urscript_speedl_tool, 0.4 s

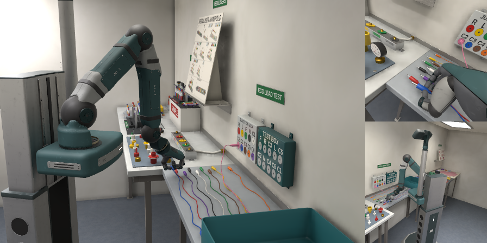R -41 549 1498, -12 94 31, 96 2 29, 1, tips 17 34 106, 18 56 108, 7 43 68. Base. Camera 575, 0 22 98, 100 0 0

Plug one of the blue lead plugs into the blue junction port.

speedl(in_tool([0.045, -0.006, -0.165, 0.12, 0.27, 0.56]), a=5)
rq_move(255)
set_thumb([0.001, 0.002, -0.001])
set_index([0.000, 0.000, 0.000])
set_middle([0.000, 0.003, -0.007])
set_base([0.000, 0.000, 0.000])
